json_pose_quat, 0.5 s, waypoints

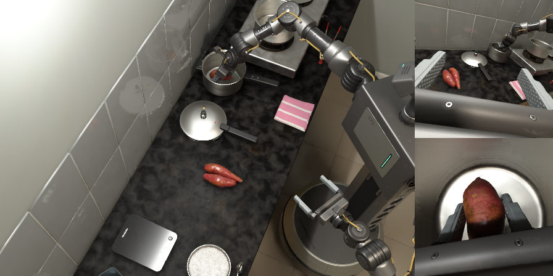R 441 -715 877, 24 -31 -92, -78 -63 0, 53. L 421 75 1213, 28 -95 -11, -96 -29 4, 110. Camera 992 525 2666, -19 -45 -87, -94 35 2
{"right": {"position": [0.441, -0.715, 0.877], "rotation": [0.088, 0.885, -0.420, 0.180], "gripper": 0.053}, "left": {"position": [0.421, 0.075, 1.213], "rotation": [0.412, 0.605, -0.431, 0.527], "gripper": 0.110}}

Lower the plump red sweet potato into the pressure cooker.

{"right": {"position": [0.441, -0.714, 0.862], "rotation": [0.087, 0.885, -0.420, 0.181], "gripper": 0.044}}
